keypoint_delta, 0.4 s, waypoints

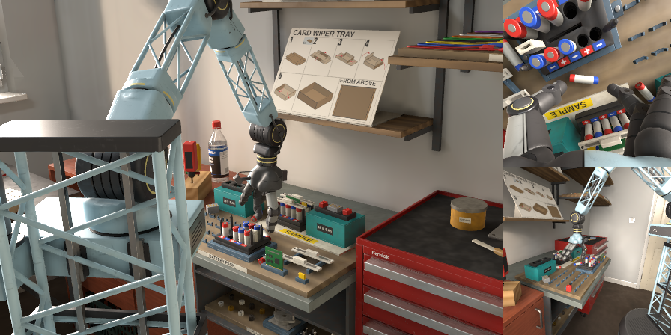R 9 695 1646, -7 100 1, -33 -3 94, 74, tips 0 -49 176, 30 124 157, 0 48 178, -30 122 159. Base. Camera 1633, -1 31 95, 100 4 0

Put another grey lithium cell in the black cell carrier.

R493533498523498498514502504t500500500i500500500m500499500r500503497 B500500500
